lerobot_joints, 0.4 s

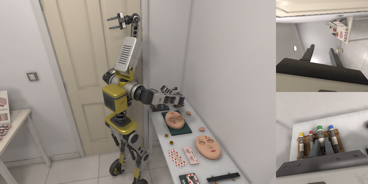R joints 68 22 -90 83 -153 86 101, 578 -147 39, 58 -36 -73, -53 -85 0, 19. L joints 123 -7 -10 58 -147 -104 61, 129 241 785, -81 57 -15, -6 -33 -94, 50. Torso joints 453. Base. Camera -660 -871 960, 60 62 -51, 71 -71 -3
{"right_j1.pos": 67.8, "right_j2.pos": 22.0, "right_j3.pos": -90.0, "right_j4.pos": 83.4, "right_j5.pos": -152.9, "right_j6.pos": 85.7, "right_j7.pos": 101.0, "right_grip.pos": 17, "left_j1.pos": 123.0, "left_j2.pos": -7.0, "left_j3.pos": -10.0, "left_j4.pos": 58.3, "left_j5.pos": -147.4, "left_j6.pos": -103.5, "left_j7.pos": 60.9, "left_grip.pos": 46, "t1.pos": 452.9, "forward.pos": 0.0, "left.pos": 0.0, "turn_left.pos": 0.0}

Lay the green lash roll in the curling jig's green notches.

{"right_j1.pos": 76.6, "right_j2.pos": 18.2, "right_j3.pos": -94.4, "right_j4.pos": 90.7, "right_j5.pos": -144.2, "right_j6.pos": 95.1, "right_j7.pos": 108.2, "right_grip.pos": 15, "left_j1.pos": 123.0, "left_j2.pos": -6.9, "left_j3.pos": -9.9, "left_j4.pos": 58.4, "left_j5.pos": -147.4, "left_j6.pos": -103.5, "left_j7.pos": 60.9, "left_grip.pos": 46, "t1.pos": 452.9, "forward.pos": 0.0, "left.pos": 0.0, "turn_left.pos": 0.0}
